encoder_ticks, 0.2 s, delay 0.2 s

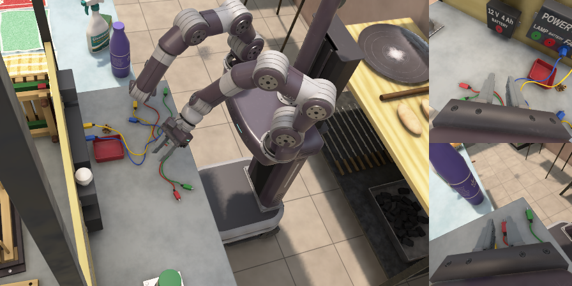R joints -13 30 43 77 137 -65 152, 410 -249 75, -22 -69 -70, -95 30 0, 27. L joints -33 -15 73 91 92 -34 131, 444 93 131, 65 25 -71, 35 -94 -1, 27. Torso joints 672. Base. Camera 669 806 1324, -29 -49 -82, -94 31 14
1898,2388,2535,2925,3608,1305,3775,27,1677,1873,2877,3085,3091,1658,3544,27,672,0,0,2048

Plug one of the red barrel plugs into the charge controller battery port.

1877,2477,2506,2846,3673,1274,3793,27,1719,1829,2799,3342,2932,1626,3784,27,672,0,0,2048
